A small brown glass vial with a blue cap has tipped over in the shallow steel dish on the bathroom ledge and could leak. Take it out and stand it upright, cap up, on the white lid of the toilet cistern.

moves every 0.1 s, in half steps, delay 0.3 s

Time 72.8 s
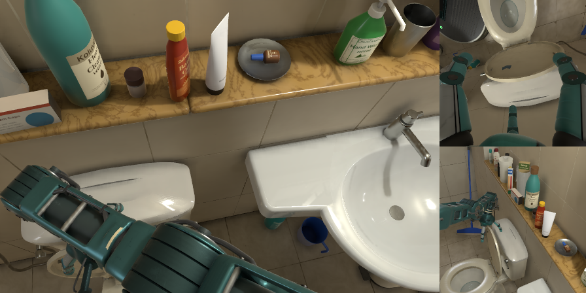C563 R457678277500600500415500553148t500416653i573542653m427542653e496595257

hold
R502496510498496502500t500506500i495497500m505497500
R507490526496488504500t500512500i490494500m510494500
R514486547496480506500t500511500i490494500m510494500
R520486561494470508500t500509500i491495500m509495500
R526488563494464508500t500506500i491495500m509495500
R530494559496462506500t500505500i491495500m509495500
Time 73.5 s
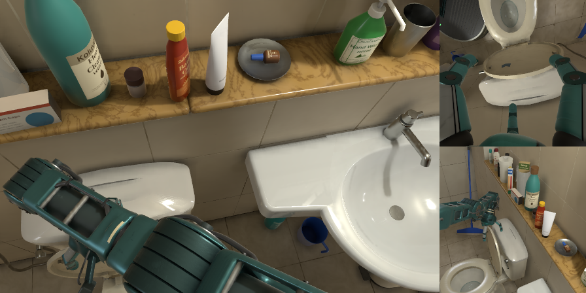C563 R458676280498600498412499548134t500425653i565538653m435538653e496594258

R532500553498464506500t500505500i491495500m509495500
R532502549500464506500t500507500i491495500m509495500
R538502545502462506500t500508500i490495500m509495500
R542500544504462506500t500508500i490494500m510494500
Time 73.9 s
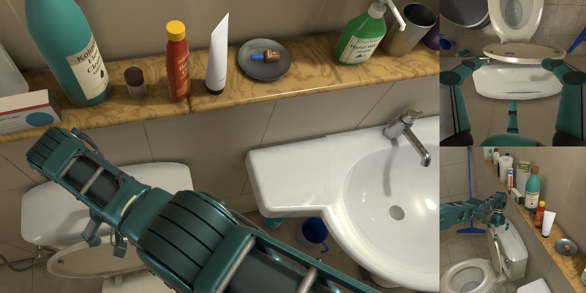C563 R463675293494600493403496525113t500433653i555532653m445532653e499592265

R549496542504462506500t500508500i490494500m510494500
R555492542506462504500t500508500i490494500m510494500
R565482540506462504500t500508500i490494500m510494500
R575470539508464506500t500508500i489494500m511494500
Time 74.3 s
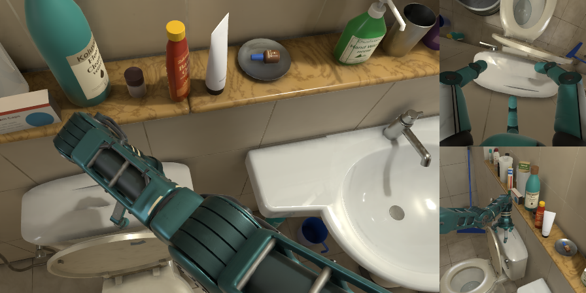C563 R471674303491599492400491498090t500442653i544525653m456525653e506600266

R583458535510466506500t500511500i489494500m511494500
R587450531510468506500t500512500i489493500m511493500
R587442529510470506500t500513500i489494500m511494500
R587438527510472506500t500513499i494497499m506497499
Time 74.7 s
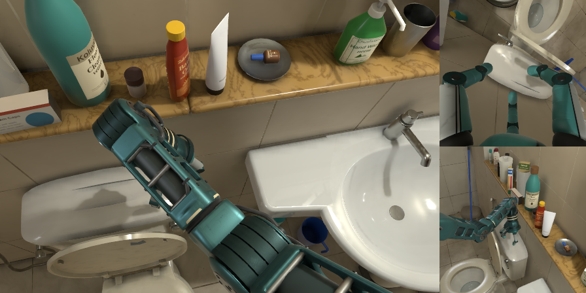C563 R484670311489599493405488472065t500452653i532518653m468519653e518611263

R585434527512474504500t500513499i495497499m505497499
R583434529512476502500t500504499
R579434535512476502500t500507497i487492494m513492494
R577434539510474500500t500502500i499500500m501500500
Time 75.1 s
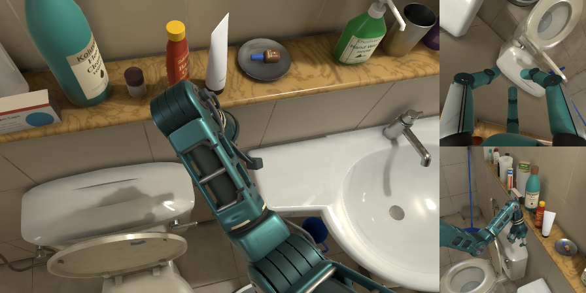C563 R502658318485599498414486452037t500468653i521512653m479512653e531619260

R574436549512474498500
R572438557512474498500t500501502
R566444566510474496500t500503501
R557448578508472496500t500508497i489494495m511494495
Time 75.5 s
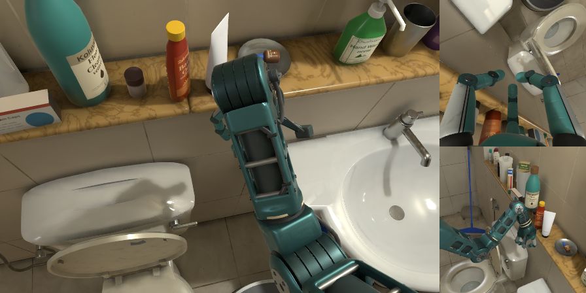C563 R518644326483599503424489436023t500475651i515508650m485509650e538621262

R547456588506472496500t500517492i478487488m522487488
R537464595506472498500t500500501i502501501m498501501
R523474593504476500500
R507486582500480502500
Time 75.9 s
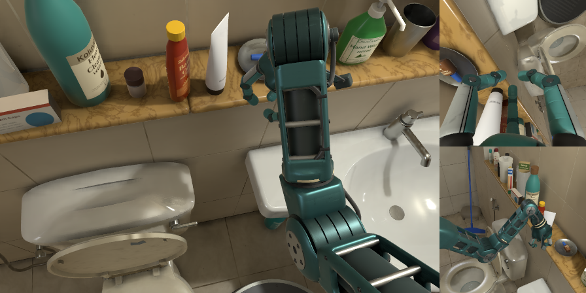C563 R531633341484599506438495422018t500480651i514508650m486508650e543616271

R494496564498484502500
R488504544498488504500t500499500
R487504526498492504500
R491504514
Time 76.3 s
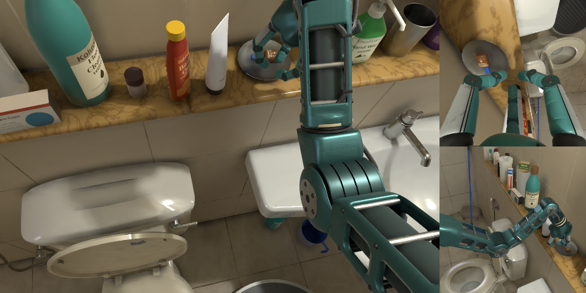C563 R535628359483598504452495413025t500478653i518510652m482510652e546606284

hold
hold
R498500502
R494504510
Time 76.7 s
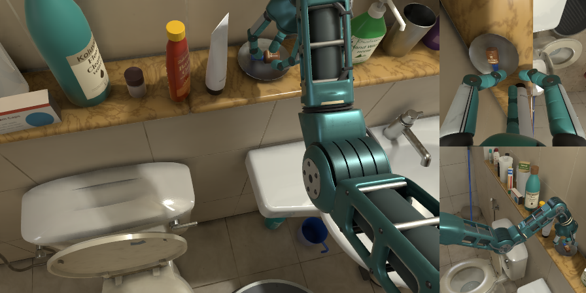C563 R533629364481598501456493410027t500478653i519511652m481511652e546600289

R487510522500498500500
R481518531498498500500
R479526537498498500500
R479532537498498500500
R483536531
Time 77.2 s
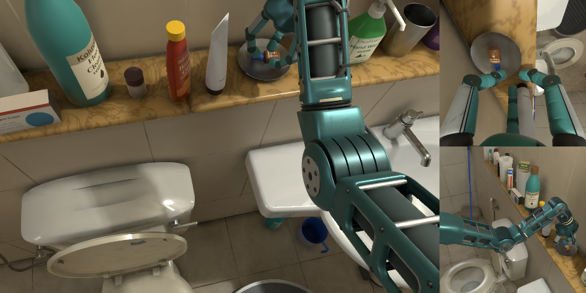C563 R531630366481598502456493410027t500478653i519511652m481511652e546599290

R487536522500498500500
R494532512
R498524506
R500518502
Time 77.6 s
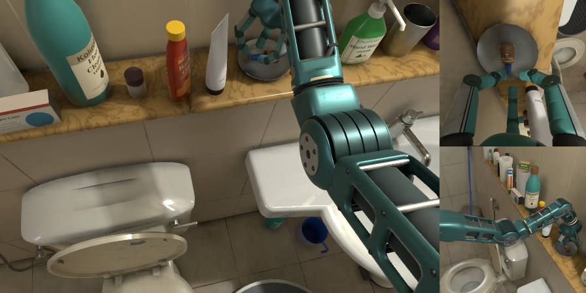C563 R527636373481598499458491410027t500478653i519511652m481511652e543592295

R500512500
R500508500
hold
hold
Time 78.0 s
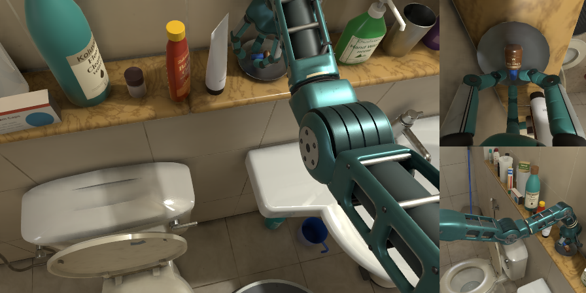C563 R526642375481598499459491409027t500478653i519511652m481511652e543591295

hold
hold
R502498498t500505500i496498500m504498500
hold
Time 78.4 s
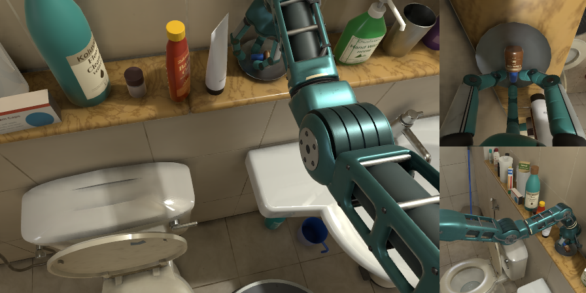C563 R526643375481598499458491409027t500478653i519511652m481511652e543591295

R502498498t500505500i496498500m504498500
Rt500504500i496498500m504498500
Rt500502499i498499499m502499499
Rt500502499i498499499
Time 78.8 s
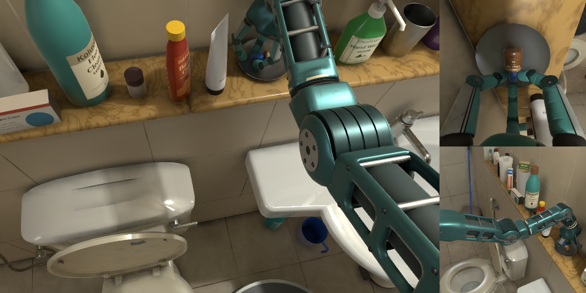C563 R526642375481598499458492409020t500482653i516509652m484509652e543591295

R500498500t500503499i497498499m502499499
R500494500
R500486498
R500482498t500502499
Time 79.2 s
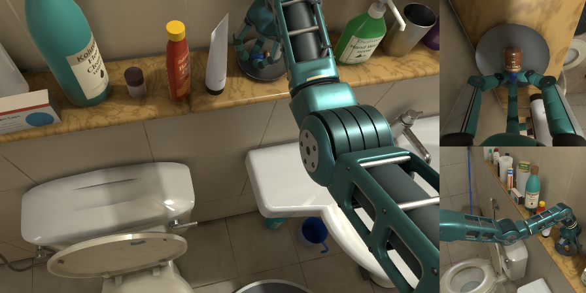C563 R527642375481598499458491409016t500484652i515508652m487508651e543591295

R500478496
R500472496
R500472496
R500476498
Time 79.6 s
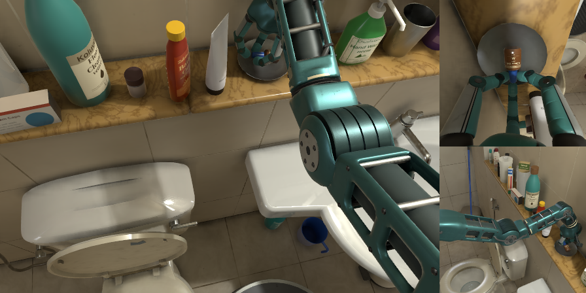C563 R527640374481598499458492409014t500485652i514508653m488507651e543591295

R500484500
R502490500
hold
R500498500
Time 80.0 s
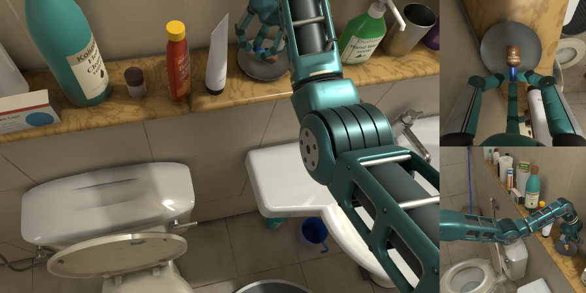C563 R527634374481598500458492409014t500485652i514508653m488507651e543591295

hold
hold
hold
hold
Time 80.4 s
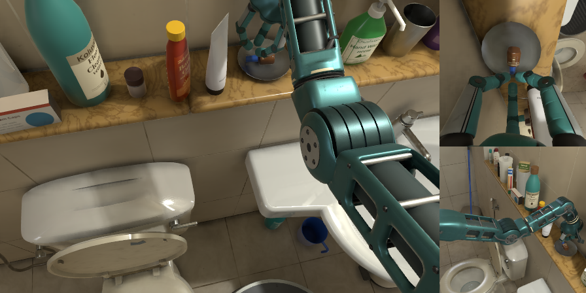C563 R527633374481598499458491409011t500486652i512507652m488507651e543590295

hold
R498504500500502502500
R496510500498502504500t500497501i501501500m498501501
R494518500496502506500t500494501i505503501m495503501
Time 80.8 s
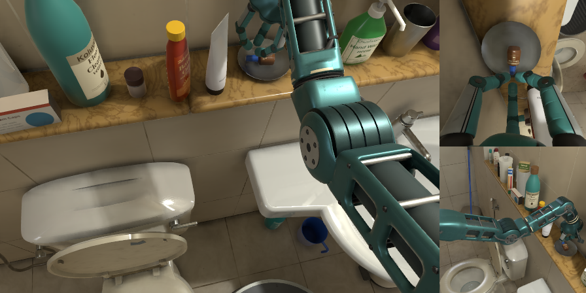C563 R527633374481598499458492409011t500486652i512507652m488507651e543590295

R492522500496504508500t500492501i507504501m493504501
R492526500494504510500
R494526500494504510500i504502500
R498522500
